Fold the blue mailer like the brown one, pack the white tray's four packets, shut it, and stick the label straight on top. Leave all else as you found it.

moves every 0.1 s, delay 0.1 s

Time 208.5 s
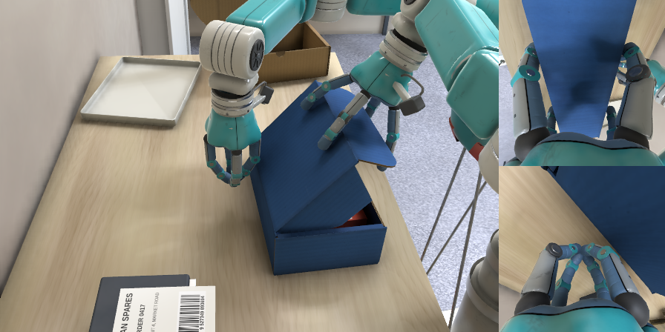C537 R493624408498600499518500402006t500490622i506500622m500509623r494500623e529571472 L534599406451587493449465421126t500571623i571500624m500430623r430500623e563558338

R509497501 L503471500500500497500i489500499m500512500r512500500
L488481498501500494500t500490500i490500500m500506500r510500500
R502499501 L480493496501500495500t500500501i495500501m500505501r504500501
L482507497500500497500t500495502i487500503m500514502r513500502
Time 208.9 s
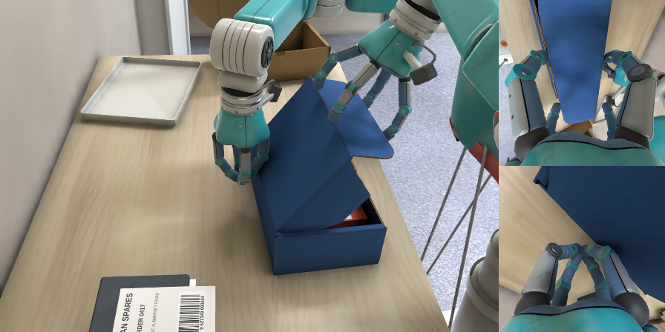C537 R495623408498600499518500402006t500490622i505500622m500509623r494500623e529571474 L530592405456590494447469421104t500559624i559500623m500441624r442500624e564555338

L488518499t500488502i477500502m500525501r523500501
R501499500 L492524500t500485501i476500501m500525500r523500500
L494528499t500486499i476500496m500523496r524500496
L498534500500500498500t500493499i493500499m500507499r514500499
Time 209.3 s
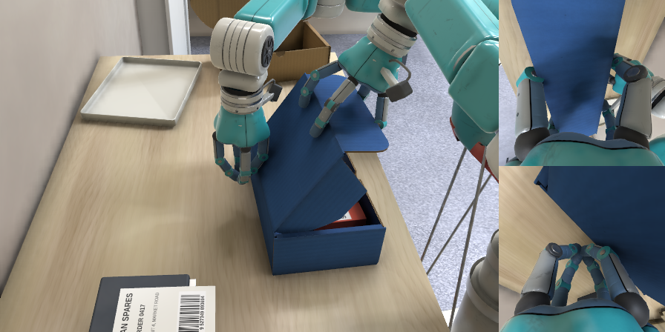C537 R495623409498600499518500402006t500490622i503500621m500509623r494500623e529570473 L527598405454589494448468421081t500553625i542500624m500459624r448500624e563560338

L500541500500500494500t500496499i501500500m500499500r509500500
Ri504500501 L499544499501500488500t500498500i507500501m500494501r506500501
Rm500495498r510500495 L497539499502500483500t500499500i505500501m500495501r504500501
Rt500507496i501500500m500487492r519500489 L497530498502500480500t500499501i502500501m500497501r504500501
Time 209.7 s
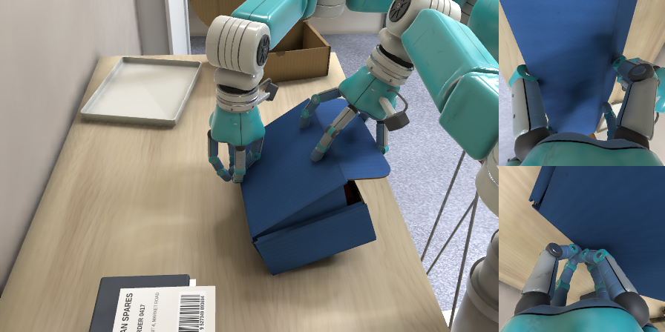C537 R492623409496600499517500401006t500490622i496500616m500510623r489500625e529571473 L530611406461592495445472421097t500558623i555500622m500447623r442500623e561566338

R512500499501499498500t500513492i492500494m500478485r526500482 L496522498502499481500t500499501i499500501m500500501r504500501
Rt500515491i489500492m500476483r528500480 L493518497501499485500t500499501i497500502m500502501r504500501
R497501500500500500500 L498500500500500500500
hold
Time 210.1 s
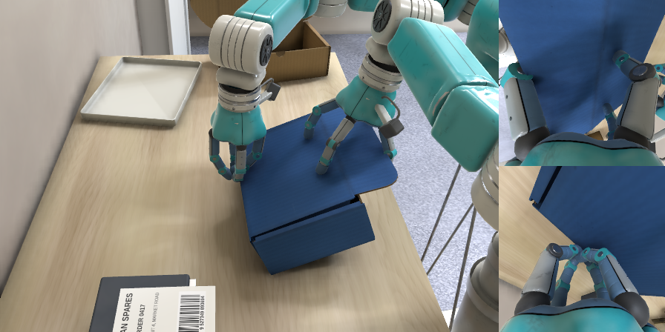C537 R492623409496600500516500401002t500492621i496500615m500507622r490500625e529571473 L532612407468595496442477422105t500560623i561500622m500441622r441500623e561568338

R500499501i490500494r528500480
Ri493500497m500481486r529500480
hold
Lt500495500i493500501m500506501r507500501
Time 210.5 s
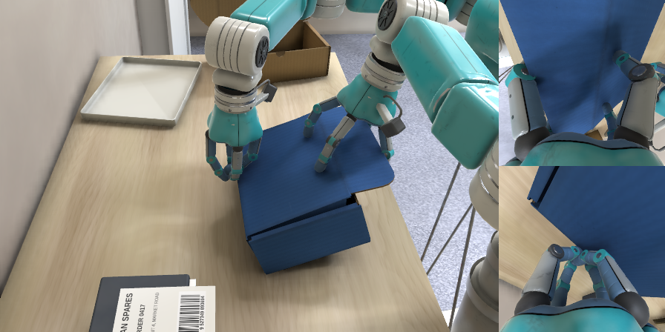C537 R492623409496600499516500401000t500494621i492500612m500504621r489500625e529571473 L531612407468595496442477422103t500560623i559500623m500443623r441500623e561567338

L499502500t500491501i487500501m500512501r513500501
R503498500 L501505500500499501500t500487501i481500501m500518501r519500501
R505497500 L504508500500499504500i484500501m500515501r518500501
R508497500 L507512500500499507500t500493500i492500501m500508501r511500501
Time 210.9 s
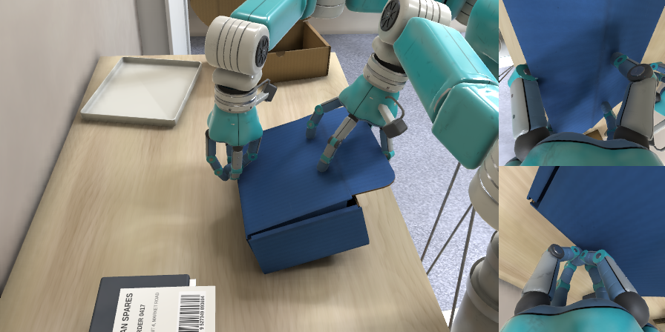C537 R492623409495600500516500401000t500494621i492500612m500504621r489500625e529570474 L533613407464593496443475422087t500552624i549500623m500452623r449500624e561568338

R510497500 L508515500499499509500t500501500i500500501m500501501r503500500
R511497500 L509517500499499511500t500504500i504500501m500497501r498500500
R511498500 L509518500499499512500t500505500i505500501m500496501r497500500
R511499500 L508516500499499511500t500504500i504500500m500497500r496500500
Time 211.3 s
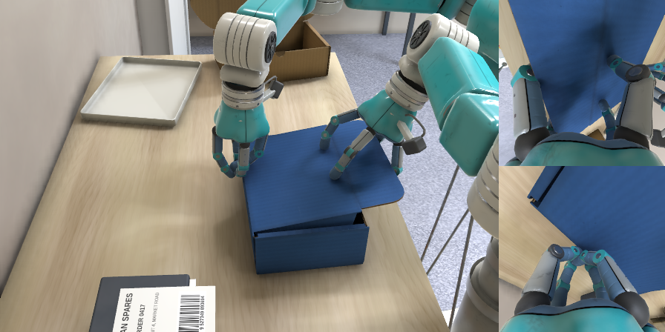C537 R495622410495600500516500401000t500494620i492500612m500503620r489500625e529570476 L537620407449586495448465422092t500554624i552500624m500448624r449500624e560570338

R510499500 L506514500499499509500t500503500i503500500m500498500r496500500
R509499499 L505511500500499507500t500503500i503500500m500498500r496500500
R508499499 L504508500500500505500i502500500
L502504500500500503500
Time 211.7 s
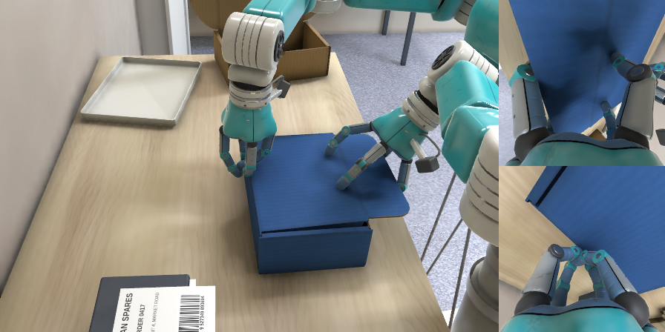C537 R497622410495600500516500401000t500494620i492500612m500503620r489500625e529569477 L539624407439579494452458423100t500558624i556500624m500444623r445500624e560572340

Li501500500r499500500
L500500500t500501500r499500500
Lt500500499
R503498499t500510493r529500480 L500500500t500498500i497500500m500502500r502500500
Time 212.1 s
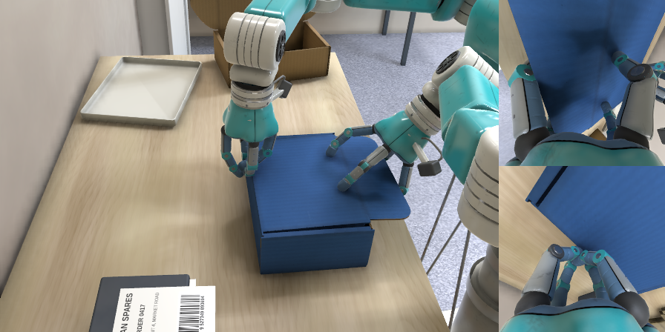C537 R497622410496600499516500401000t500494620i492500612m500503620r489500625e529569477 L539625407438578494453457423101t500559623i557500624m500444623r444500624e560573341

R498498499500501500500t500503497i504500504m500492493r519500487 L500501500t500503500i503500500m500496500r496500500
R494497499499502501500t500492501i520500509m500507500r502500495 L501502499t500511500i513500499m500486499r486500499
R491496500499502502500t500485503i529500511m500517503r490500498 L502502499500500499500t500516498i519500497m500480497r480500497
R489496501500503502500t500486503i529500512m500517503r489500499 L503502499t500513498i516500497m500482497r483500497
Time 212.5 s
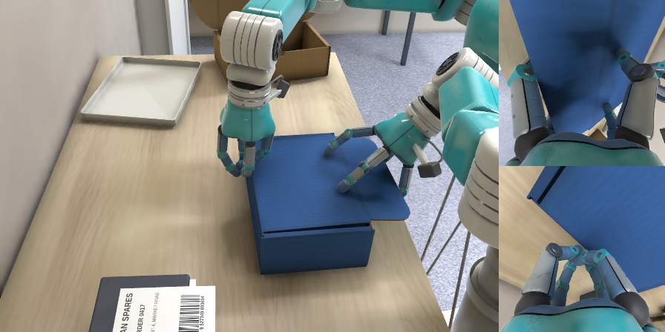C537 R495621410494600499514500401010t500488621i501500616m500511622r488500623e529569476 L540626407438579494453457423123t500569623i568500623m500433623r432500623e560573340

R489497500500503502500 L503501500t500510497m500488497r491500498
R491497500500503502500i512500503 L503501500m500496499
R494496500499502503500i509500502r498500500 L503501500t500501500
R497495499499500504500t500506500i497500501m500495500r505500500 L503501499500501500500m500502501
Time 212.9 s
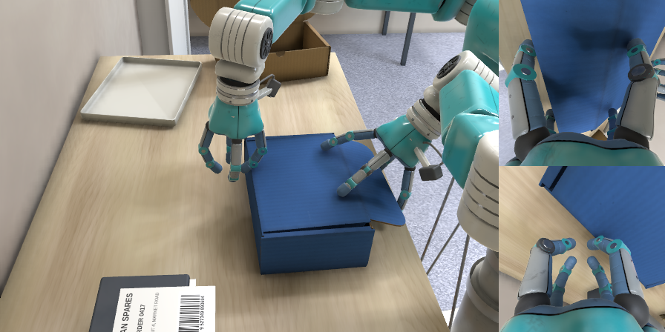C537 R491620410491600499510500400029t500479623i522500623m500521623r478500623e529569475 L540627407439579494453457423126t500578620i576500621m500422620r423500621e560574340

R500495499500500504500t500506500i495500500m500495500 L503501499
R502497500500500503500m500495500r505500500 L503501499
R503498500500500503500t500505500i493500499m500495500r506500500 L503501500499500499500t500498500
R503498500t500505500m500495500r506500500 L503501500
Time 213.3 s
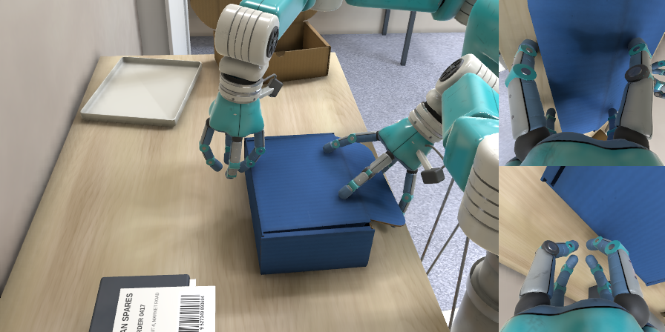C537 R491619409486599498510500400018t500485623i517500623m500516623r484500623e529568476 L541628407439579494452457424126t500579620i576500621m500424621r423500621e560574340

R503498500500500502500t500505500i495500500m500495500r506500500 Lt500497501
R503498500499500502500t500505500i495500500m500494500r506500500 Lr501500500
Rt500505500i495500500m500494500r506500500 L501500500t500497502
R502498500500500501500t500505500i494500500m500494500r506500500
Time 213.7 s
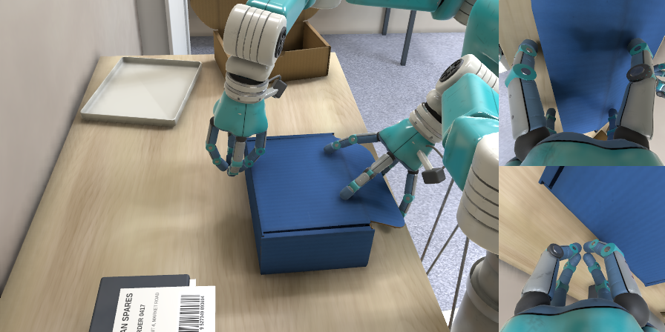C537 R492619409484599498510499400004t500492624i510500623m500509624r491500624e529568477 L542628407439579494452457424126t500578620i576500621m500424621r423500621e560574340

Rt500506500i494500500m500494500r507500500 Lt500496502
Ri494500499m500494499r506500498
Rt500504498i495500498m500495498r507500497 Lr502500501
Rt500507497i492500496m500491496r510500495
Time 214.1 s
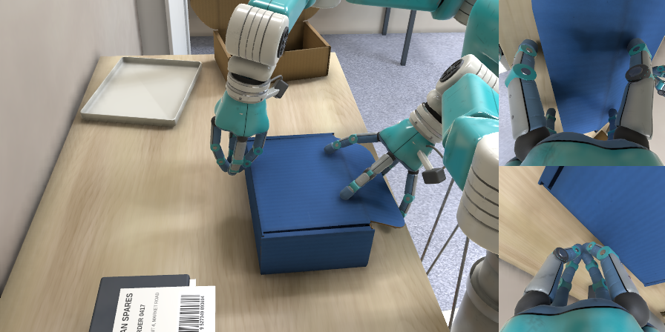C537 R492619409483599498510500400000t500494624i508500624m500507625r493500625e529567477 L542628406439579493452456424126t500577621i576500621m500424621r423500621e560574340

Rt500507496i492500496 Lt500496502
Ri491500496m500491496r510500495
Ri492500496m500492496 Lt500495502
hold
Rt500506497
hold
Rr509500495
Lr502500501
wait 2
Rt500505496
Lt500495502
Ri493500496m500492495r508500495 L501499501501500499500
R502501501500500503500 L503496501501500493500
R503505501499500507500 L504491501502500485500
R503507501499500510500m500493496r508500496e499497509 L504488501502500481500e502500494
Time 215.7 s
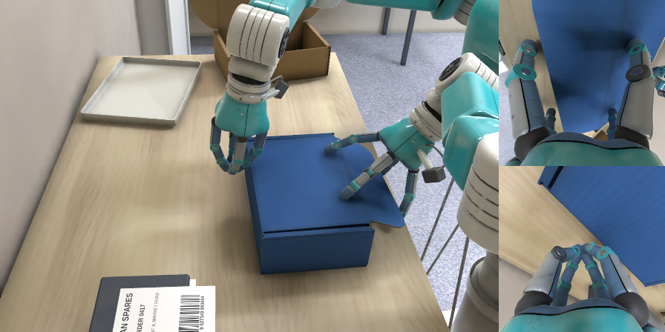C537 R492620409480598498510500400000t500494623i508500624m500506624r493500624e529567479 L542627407445583494449460424126t500577621i576500621m500424621r424500621e560574339

R503507501499500510500 L503488500502500481500r501500500e502497492
L500489500503501481500r499500500e502497493
R502503500t500505497 L497489500502500481500t500498500
R502503500501500500500i495500497 L492490499502500482500t500499500
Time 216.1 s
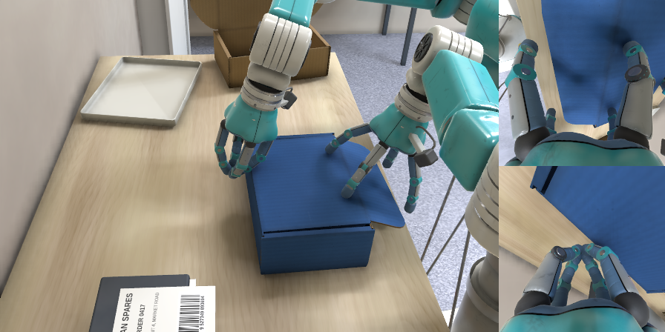C537 R492621409470595497509499400000t500493624i506500624m500507624r493500624e529566481 L543622407475597497439482423126t500573622i576500621m500424621r424500621e561573336

Rt500505497m500493496 L488492499502500483500t500501500
L487497498501500492500t500502499
Ri496500497r507500496 L487502499500500503500t500502499
Rt500504497 L492506500499500512500t500502499
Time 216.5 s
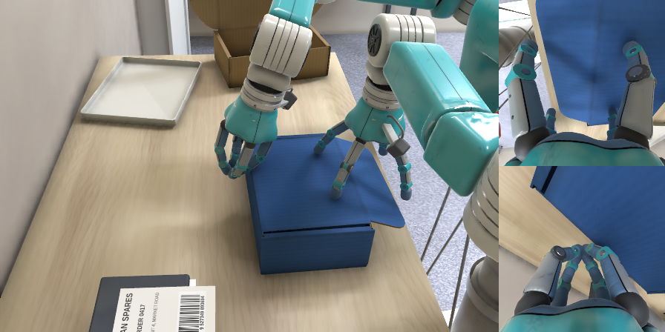C537 R492621409470595497509500400000t500493623i506500623m500507624r493500624e529566481 L539621406488599499437492422126t500574622i576500621m500424621r423500621e560574337

Rm500494496 L498508500498500517500
L501508500498500518500t500502500
Ri497500498 L500508500499500518500t500501500
L500508500499500518500
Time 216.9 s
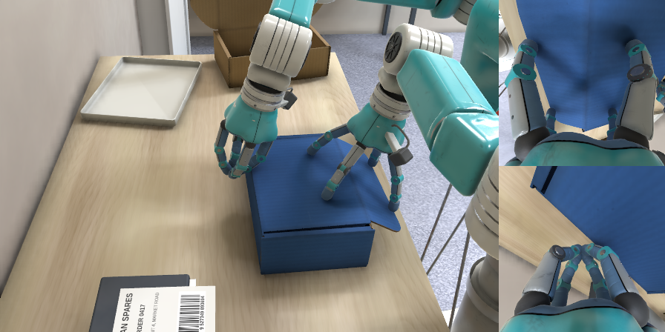C537 R492621409469595497509500400001t500493623i506500623m500507623r493500624e529566481 L537624406464593496442474423126t500577621i577500621m500424621r423500621e561573336

Rt500504498 L500508501499500519500
Rm500494497 L501508501499500519500
L502508500499500518500
Ri498500498 L502505500499500512500i498500501
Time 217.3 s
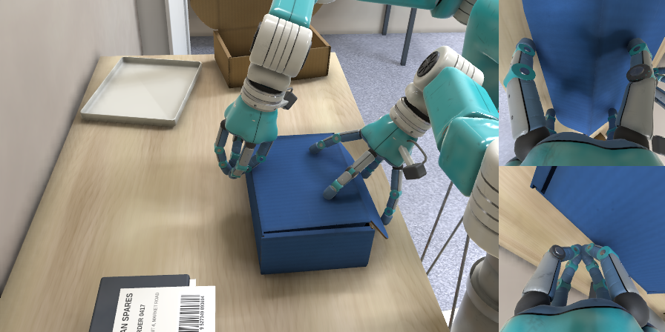C537 R492621409470595497509500400001t500493623i506500623m500507623r493500624e529566481 L536628406437577494452456424126t500578620i578500620m500422621r423500621e560575339

Rt500503498 Li498500501r501500499
Lt500497501i498500501
Rm500495497 Lr501500500
R502503500500500499500 L500498500i497500501
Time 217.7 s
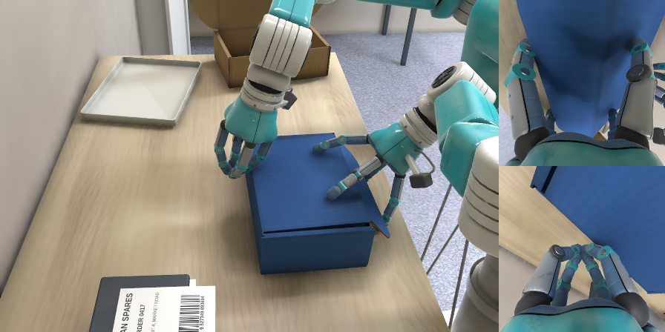C537 R492621409470595497509500400002t500493623i506500622m500507623r493500624e529566481 L536628406434575494454453424126t500578620i577500621m500423621r423500620e560575340

R501503500501500493500t500503498 L498491500500500502500m500503501r499500499
R500504500502500486500 L495483500500500504500t500494503i492500504m500509504r505500502
R500503500502500484500i498500499r506500497 L490477499500499499500t500491503i485500505m500516505r511500504e502485495
R500502500501500486500t500503498 L488474498500499491500t500489504i481500506m500520506r516500506e503481492
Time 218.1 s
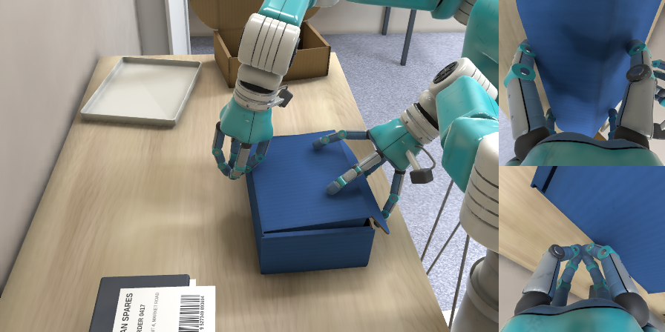C537 R492622409483598499509500400002t500493622i507500623m500508623r493500624e529569477 L535624406432573494455452424126t500574622i575500622m500426622r425500621e560571339

R500501500501500489500i498500498e502504488 L486473498501500486500t500494502i490500503m500511503r508500503
R500500500501499491500 L485474499502500483500t500498501i501500500m500502501r502500501
L481481498502500484500t500501500i506501498m499497499r498501499
R501502500500500498500i498500499 L479490498501500488500t500503499i507501497m499496498r496501498
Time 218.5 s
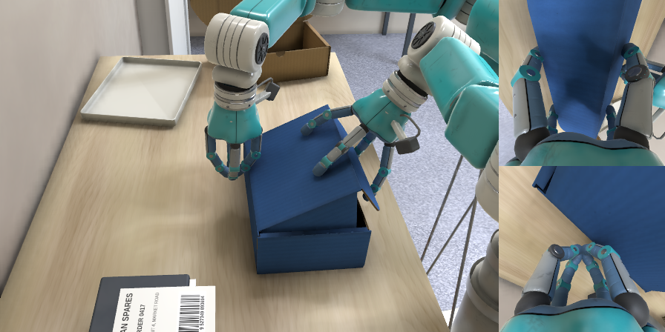C537 R491622409497600500509500400002t500493622i506500622m500508623r493500624e529570472 L530613405449586495447464424125t500571623i568500624m500432624r430500623e562565336

Rt500502498m500495497 L475495498501500493500i506501498m499497499r495501498
R502501500 L474498498501500496500t500501500i502500500m500498500r498500500
L482499498t500504498i505500498m500494498r496500499
Ri499500499 L492499499
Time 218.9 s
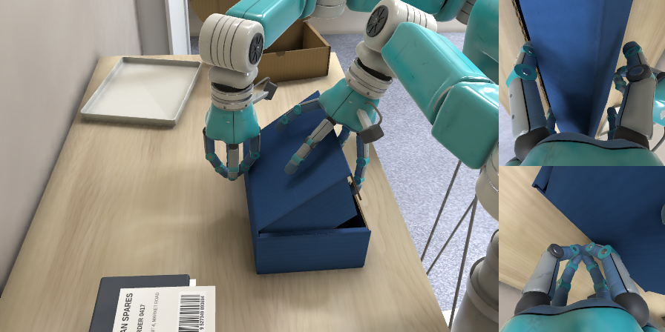C537 R491622409498600500509500400003t500492622i506500622m500508623r493500624e529570472 L520612404458591496443470423126t500574622i575500622m500426622r426500622e561566337

Lm500496498
Lt500501500
hold
L502498500m500501501
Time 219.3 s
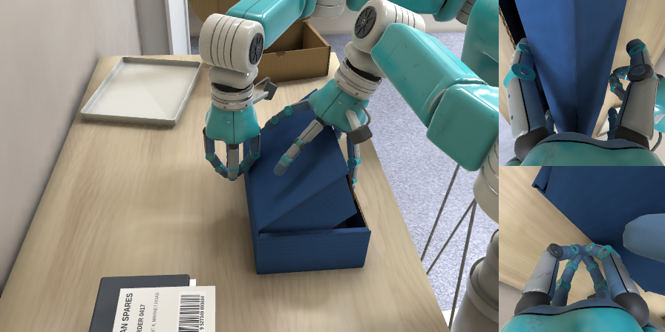C537 R491622409498600500509500400003t500492622i506500622m500508623r493500624e529570472 L519612404458591496443470423126t500577621i579500620m500421620r424500621e561566337

R501499500 L509494501500500501500i499500501m500502501
R501498500m500496497 L517490502500500502500
L520487502500500504500i498500501m500503501
L521485502499500505500m500503501
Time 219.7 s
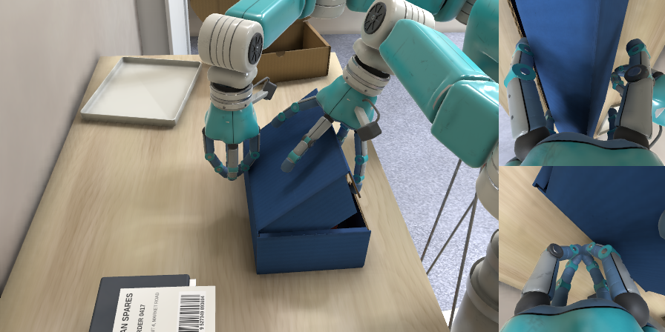C537 R491622409498600500509500400003t500492622i507500622m500508623r493500624e529570472 L524610405456590496444469423126t500577621i579500620m500421620r424500621e562563336

L523483502499500507500i497500501
Rm500495498 L523482503499500507500m500502501
L519479502i499500500m500501500
L513476501500500499500t500495502i496500502m500504502r505500502
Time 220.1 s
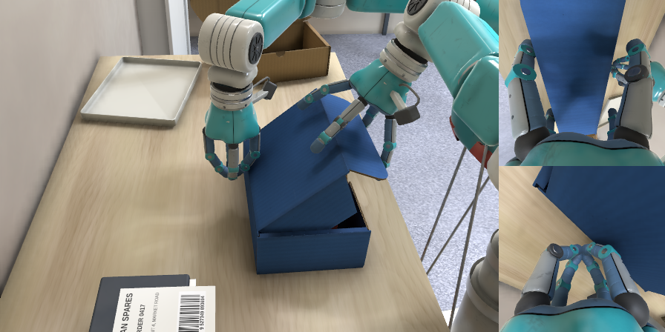C537 R491622409498600500509500400003t500492622i507500622m500508622r493500624e529570472 L533602406448585495447463424126t500577621i576500621m500424621r424500621e563558337

L503474500501500494500t500487502i489500502m500510502r512500502
L496477500501500491500i490500502
L496486500500500493500i487500501m500514501r512500501
Lt500493500i489500500m500511500r510500500
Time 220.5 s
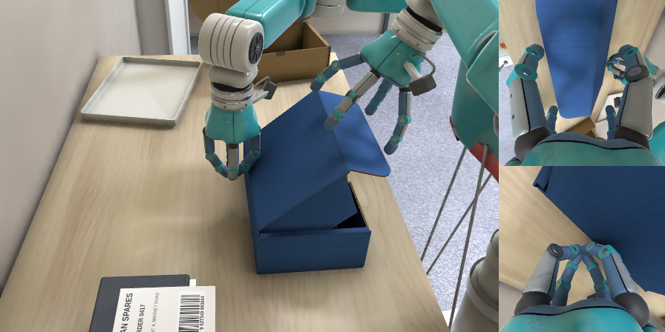C537 R491622409498600500509500400003t500492622i507500622m500508623r493500624e529570472 L533593406456590496444469423118t500565623i566500623m500433623r435500623e564554337

L501498501500500500500t500493500i496500500m500505500r505500500
Lt500494500i496500500m500504500r504500500
L501499500t500503501i495500501m500506501r505500501
Rt500503499 Lt500506500i500500499m500501500r501500500
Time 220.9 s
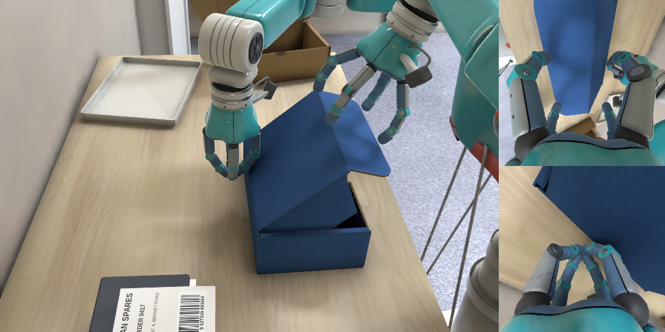C537 R491622409498600500509500400003t500492622i507500622m500508623r493500624e529570472 L533592406457590496444469423102t500558624i558500624m500443623r443500623e564554337

Lt500498500i499500500m500501500r501500500
Lt500492500i491500500m500509500r510500500
L496505500500501500500t500496500i499500500m500501500r500500499
L490513499t500499500i501500500m500498500
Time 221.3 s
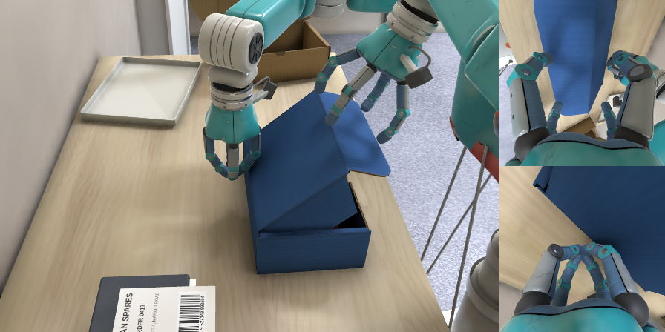C537 R491622409498600500509500400002t500492622i507500622m500508623r493500624e529570472 L533593406457590496444469423095t500556624i553500624m500447624r447500624e564555337

L487518499500501500500t500501499
L487518499r497500500
L485517499i501500499
L483515498i501500500
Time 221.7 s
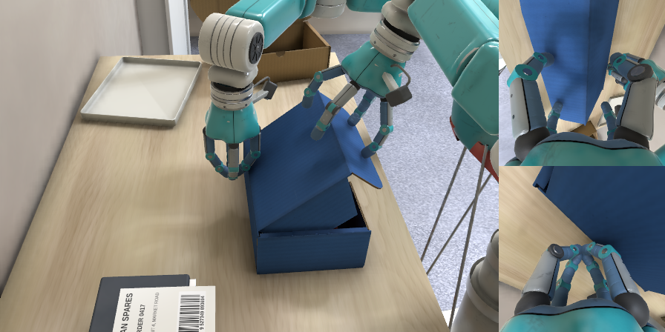C537 R491622409498600500509500400002t500492622i507500622m500508623r493500624e529570472 L527601405457590496443469424099t500557623i557500623m500444624r444500623e563560337

L488509499
L495503499i499500500
Lm500501500
Li498500500
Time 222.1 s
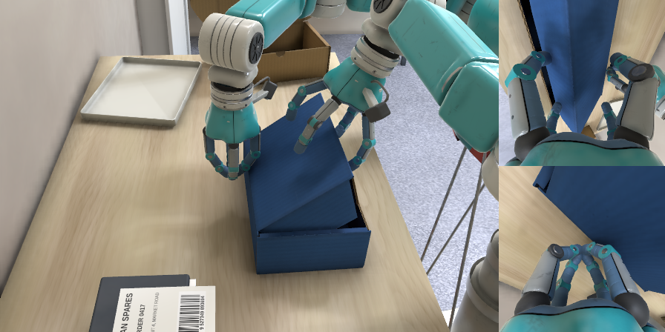C537 R491622409498600500509500400002t500492622i507500622m500508623r493500624e529570472 L523604405457590496442470424101t500557623i559500623m500442623r443500623e562562337

L500500500i498500501m500502500
L502508500500500500500i497500501
L504518501500500497500
L505522501501500494500i497500501m500502500
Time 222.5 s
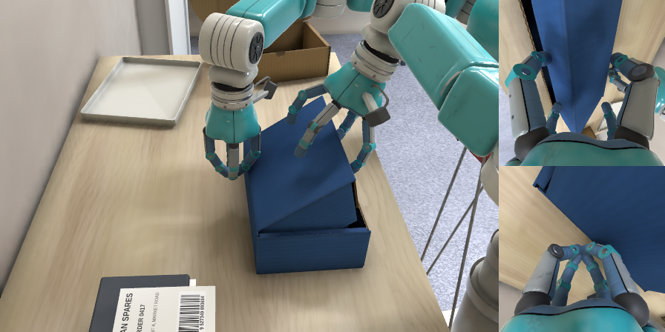C537 R491622409498600500509500400002t500492622i507500622m500508623r493500624e529570472 L524609405461592496441472424101t500557623i558500623m500443623r443500623e562564337

Ri497500499 L504521501501500491500i496500501
L503516500501500489500m500502500
L502510500501500489500
L501505500501500493500
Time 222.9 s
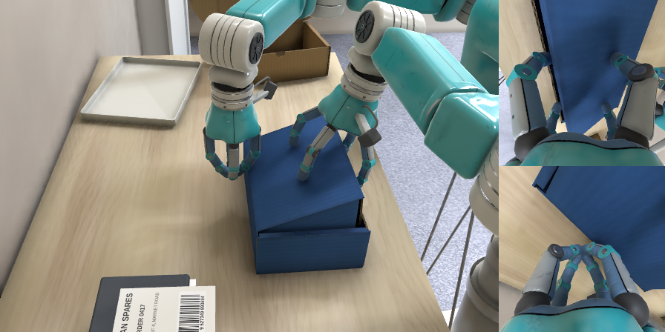C537 R491622409498600500509500400002t500492622i507500622m500508623r493500624e529570472 L526616405474596498438481424101t500557623i558500623m500443623r443500623e561569337

hold
Li496500500
R500499500 Lr501500500
L501500501t500502501i498500501m500500501r498500501
L509497501500500499500t500506501i503500501m500496501r494500501
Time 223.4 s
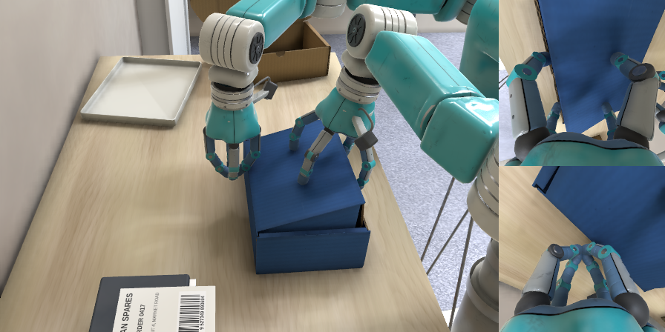C537 R491622409498600500509500400002t500492622i507500622m500508623r493500624e529570472 L526616405475597498438483424102t500558623i558500623m500442623r442500623e561570338

L519494501t500507500i503500501m500495501r494500500
L528492502500500497500t500505500i504500500r495500500
L532493503500500495500m500498500r499500500
L525501502500500494500i502500499r501500500
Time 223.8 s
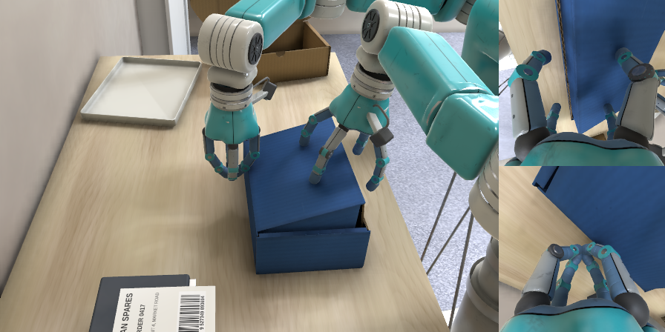C537 R491622409498600500509500400002t500492622i507500622m500508623r493500624e529570472 L535614406478598498437484424114t500566623i561500624m500438624r435500623e561568337

L514510501501500494500
L506514501501500495500t500497500r503500500
Rt500497500i504500501m500504500r499500500 L504512501500500497500r503500500
Ri501500501m500501501r501500500 L503510500500500498500t500495501i496500501m500503500r505500501
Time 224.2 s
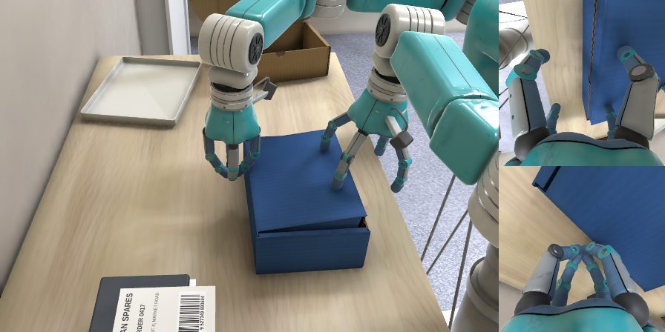C537 R491622409498600500509500400003t500492622i507500623m500508623r493500624e529570472 L540619406485599499436489423115t500566623i562500623m500438624r436500623e561572336

L502509500t500491501i489500501m500510501r511500502
Lt500487502i484500502m500515502r516500503
Ri498500500m500497499r502500499 L501501501t500491501i490500501m500510501r511500501
Ri497500500m500496499r502500499 Lt500496500i499500500m500502500r506500500
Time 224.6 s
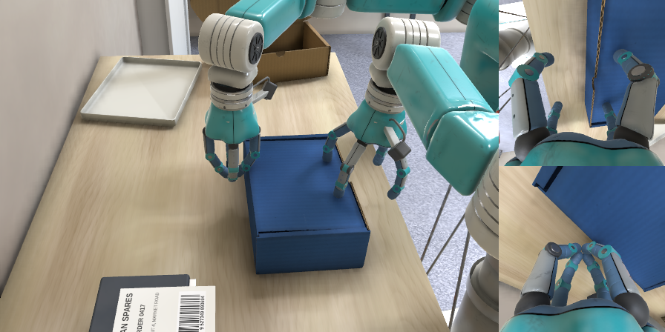C537 R491622409498600500509500400007t500489622i508500624m500510624r493500624e529570472 L540621406486599499437490423095t500558624i550500625m500449625r443500624e561573336

Rt500496501i496500500r500500499 Lt500499500i505500500m500496500r501500500
R501497500 L501500499t500502500i508500499m500493499r498500500
R498482503t500503498i493500495m500493495r508500495 L497488492500500503500t500503500i507500499m500493499r497500500
R495464507500498500500t500509495i487500491m500487491r514500491 L492472482499500507500t500498500i498500499m500501499r504500500
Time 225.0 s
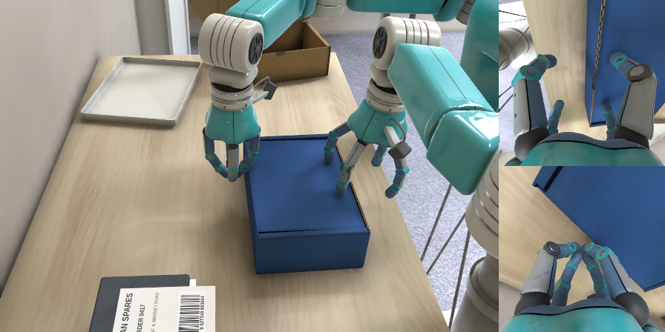C537 R491621410498600500509500400009t500486623i507500624m500509624r493500624e530569472 L540621406486599499436490423099t500558624i555500624m500445625r443500624e561572335

R498463511500494501500t500504497i495500494m500494494r507500495 L488466475499500510500t500490500i487500500m500511500r513500500
R502474515499490502500t500490501i512500500m500510499r489500500 L485471473499500511500t500495499i501500499m500498499r499500499
R502487511499492502500t500479502i526500501m500524501r474500501 L488483481499500508500t500490499i496500499m500503499r503500499
Rt500479503i527500502m500525502r472500502 L495493492t500492499i491500499m500509499r509500499
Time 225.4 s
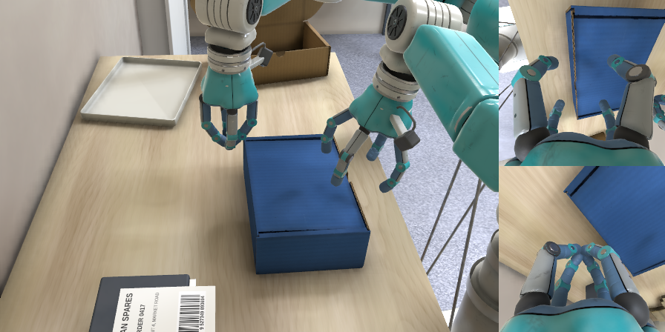C537 R490609415496600499519499402013t500485621i509500621m500511621r491500621e530563478 L534609395471596498439480424091t500552623i551500624m500448624r448500624e565565326

Rt500487501m500518501r480500501 Lt500492500i489500500m500510500r511500500
Ri509500500 L501499500t500494500i488500500m500511500r512500500
Rm500503500 Lt500493500i488500500m500512500r512500500
Rm500501500r499500500 L501498500t500489500i488500500m500512500r512500500
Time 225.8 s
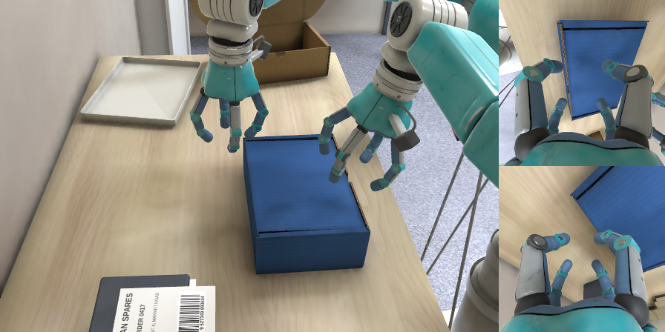C537 R490608415496600499521500402051t500468623i532500623m500532623r468500623e530563478 L534608394470595497439479424071t500543623i540500623m500458624r459500623e565565326

R502497504500496501500 L495498491500501503500t500489500i488500500m500512500r512500500
R505496511499490502500m500499500 L486497478500501508500t500488500i495500500m500512500r511500500
R507496516499486503500 L479498468499501512500t500495500i494500500m500506500r506500500
R508497518499484503500i499500500r501500500 L475501465499501513500t500495500i496500500m500505500r505500500
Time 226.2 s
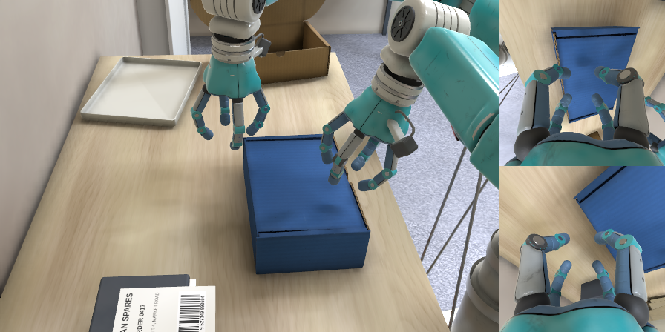C537 R491608418494600497530499405051t500468623i532500623m500533623r467500623e529563484 L529608388463593498440474424044t500529623i529500623m500472624r472500624e568566318

R508499518499482503500 L474503463499501513500t500497499i494500498m500506498r506500498
R508499518499482503500 L474504462499501513500t500490496i486500494m500516494r515500494
R509498518499482503500 L474503463499501513500t500497499i495500498m500505498r505500498
R509499519499482503500 L474503463500501512500t500493498i489500496m500510496r510500496
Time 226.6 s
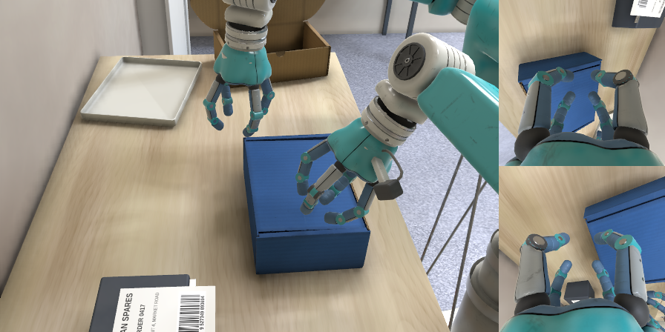C537 R494607425490599494554500416051t500468623i532500623m500532623r468500623e529563497 L517609371446584497445462426027t500522621i519500620m500482621r482500621e576570306

R509499519499482503500 L474504463500501512500t500503502i507500503m500492503r492500503
R508499518499483503500 L474504463499500513500t500503502i507500503e518508480
R506498513499487503500 L474504463499500513500
R504499506 L474504463499501513500
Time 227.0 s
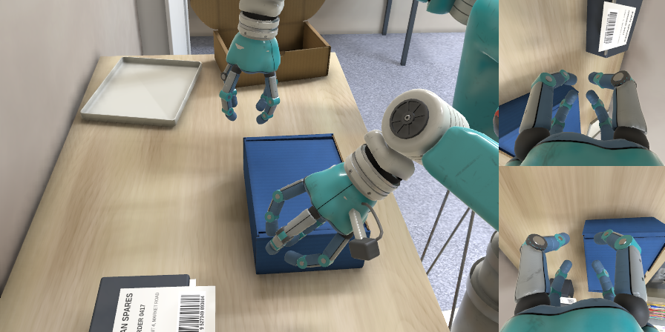C537 R498607433487599489574502433051t500468623i532500623m500532623r468500623e531564507 L505611355431572497452451427032t500524623i522500622m500478622r478500622e584574297

R502499501 L477507468499501511500
L482512478500500508500
L487517489500500504500
L491521496
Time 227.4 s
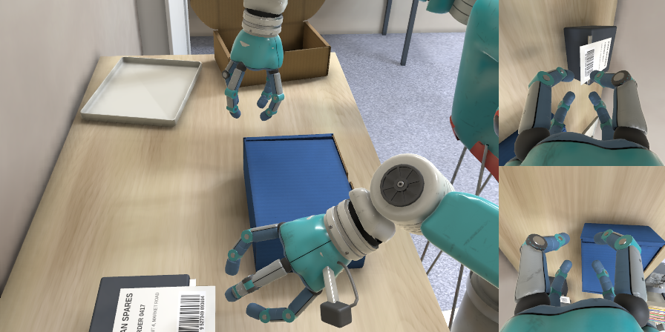C537 R498607434487598489576503435051t500468623i532500623m500532623r468500623e531564508 L494617343422562497459444428035t500525623i524500623m500475623r475500623e587581293

L495517499500500501500
hold
hold
L502498501
